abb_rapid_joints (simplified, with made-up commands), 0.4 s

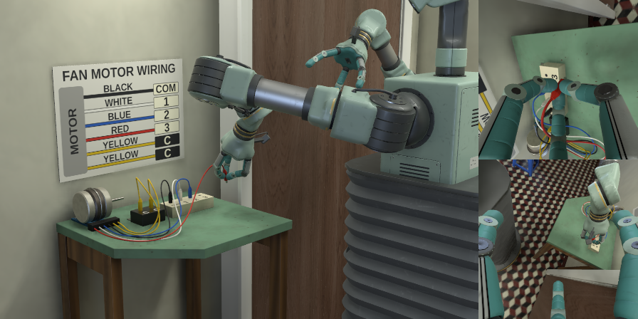R joints 79 36 -32 115 -99 109 -130, 391 -70 354, -6 77 -63, 100 4 -5, 142, tips 0 -82 147, 71 41 147, -71 41 147. L joints 106 33 -116 109 -137 68 -88, 595 130 106, 54 -9 -83, -78 -41 -47, 5, tips 0 10 143, 9 -5 144, -9 -5 144. Torso joints 317. Base. Camera -655 1325 534, 69 -69 -22, -71 -71 0
T_ROB_R: MoveAbsJ [78.9,36.1,-32.3,114.7,-99.2,109.3,-130.1], v10, fine, tool0;
T_ROB_R: g_MoveTo 142.1;
T_ROB_R: Set_thumb [0.0,-81.8,146.7];
T_ROB_R: Set_index [70.7,40.8,146.7];
T_ROB_R: Set_middle [-70.7,40.8,146.7];
T_ROB_L: MoveAbsJ [106.0,33.0,-115.9,109.4,-136.6,68.2,-87.9], v10, fine, tool0;
T_ROB_L: g_MoveTo 4.7;
T_ROB_L: Set_thumb [0.0,10.3,142.7];
T_ROB_L: Set_index [9.1,-4.6,144.2];
T_ROB_L: Set_middle [-9.4,-4.8,144.1];
Set_torso [317.2];
Set_base [0.0,0.0,0.0];

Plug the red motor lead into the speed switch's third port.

T_ROB_L: MoveAbsJ [106.5,30.7,-119.8,98.1,-128.1,58.3,-112.8], v150, fine, tool0;
T_ROB_L: g_MoveTo 25.0;
T_ROB_L: Set_thumb [0.0,-7.7,131.7];
T_ROB_L: Set_index [-24.9,9.5,115.1];
T_ROB_L: Set_middle [25.6,10.2,114.1];
Set_base [0.1,0.0,0.0];
